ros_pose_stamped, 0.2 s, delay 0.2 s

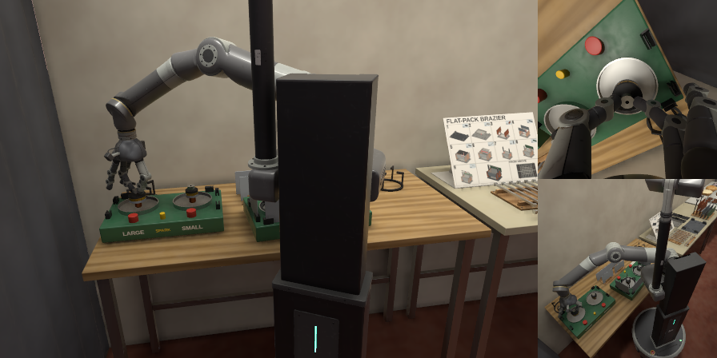R 117 725 142, 0 0 -100, 15 99 0, 18, tips 0 -22 175, 30 100 175, 0 20 177, -30 99 175. Base. Camera -921 -193 656, 87 35 -36, 36 -93 -3
pose: {position: {x: 0.1171, y: 0.7252, z: 0.1416}, orientation: {x: -0.073, y: -0.997, z: 0.001, w: 0.002}}
gripper: {position: 0.0184}
thumb: {thumb_x: 0.0000, thumb_y: -0.0222, thumb_z: 0.1754}
index: {index_x: 0.0303, index_y: 0.0999, index_z: 0.1746}
middle: {middle_x: 0.0000, middle_y: 0.0195, middle_z: 0.1775}
ring: {ring_x: -0.0303, ring_y: 0.0994, ring_z: 0.1748}
base: {forward: 0.0000, left: 0.0000, turn_left: 0.000}

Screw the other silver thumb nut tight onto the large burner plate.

pose: {position: {x: 0.1171, y: 0.7255, z: 0.1407}, orientation: {x: -0.472, y: -0.882, z: 0.000, w: 0.002}}
gripper: {position: 0.0038}
thumb: {thumb_x: 0.0000, thumb_y: -0.0108, thumb_z: 0.1715}
index: {index_x: 0.0303, index_y: 0.0996, index_z: 0.1747}
middle: {middle_x: 0.0000, middle_y: 0.0037, middle_z: 0.1712}
ring: {ring_x: -0.0303, ring_y: 0.0992, ring_z: 0.1750}
